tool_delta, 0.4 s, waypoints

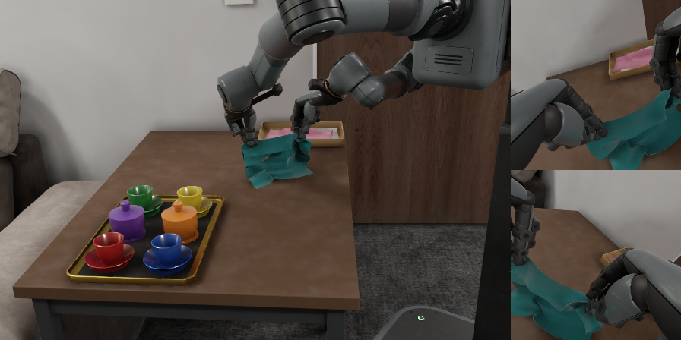R 96 472 1373, -27 96 -4, -43 -8 90, 0, tips 18 41 123, 24 55 123, 6 48 125, -14 43 56. L -27 471 1325, 21 96 16, 29 9 -95, 0, tips 12 -50 122, 23 -46 123, 6 -64 122, -14 -43 56. Base. Camera 584, -2 38 92, 100 4 0

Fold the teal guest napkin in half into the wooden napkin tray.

R503507489498500501500t502523490i499493497m500487493r500500500 L502492490502501501500t508480491i499510495m500502499r500500500 B500500500
